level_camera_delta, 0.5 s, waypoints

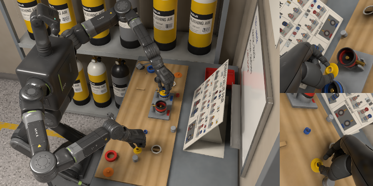R -73 1170 828, 0 100 0, 92 0 39, 6, tips 15 31 125, 15 62 126, 7 44 74, -10 40 66, -22 39 59. L 71 1098 1115, 0 100 1, -66 0 75, 8, tips 15 -29 124, 16 -61 126, 6 -44 72, -10 -41 64, -22 -40 58. Base. Camera 2049, -4 70 71, 100 5 0

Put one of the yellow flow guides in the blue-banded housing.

R500500501500500500501t500500500i500500500m500500500r500500499l500500500 L508518555500500500492t500496499i500504499m500500500r500500500l500500501 B500500500
